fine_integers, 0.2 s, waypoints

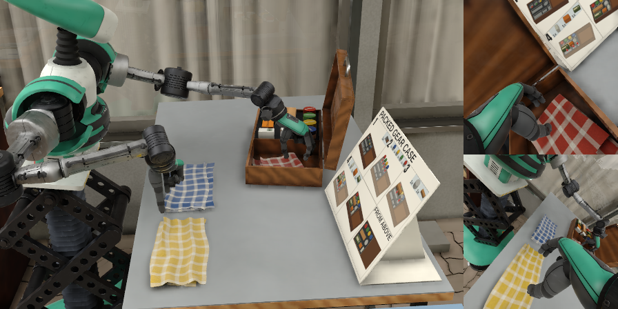R 312 -334 984, 1 0 -100, -1 100 0, 69, tips 15 5 125, 24 89 125, 6 89 125, -10 40 66, -21 39 59. L 690 60 878, 0 0 -100, -99 17 0, 44, tips 15 -17 125, 24 -76 126, 6 -76 125, -10 -40 66, -21 -39 60. Base. Camera 458 -1510 1702, 2 89 -46, 100 -4 -3
31176,-33355,98393,-151,31270,25,6949,1488,476,12451,2363,8915,12531,649,8935,12515,-994,4044,6598,-2097,3937,5924,69036,5967,87798,-20233,24007,-48,4433,1487,-1703,12479,2406,-7636,12597,628,-7636,12548,-986,-4016,6626,-2097,-3936,5955,0,0,0

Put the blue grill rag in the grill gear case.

31165,-33336,98386,-153,31270,19,6985,1493,494,12448,2359,8881,12529,645,8867,12518,-998,4045,6614,-2132,3944,5871,68622,6152,90051,-20122,23986,-237,4712,1487,-1553,12479,2406,-7836,12597,628,-7835,12548,-992,-4033,6556,-2071,-3938,5971,20,-18,-3
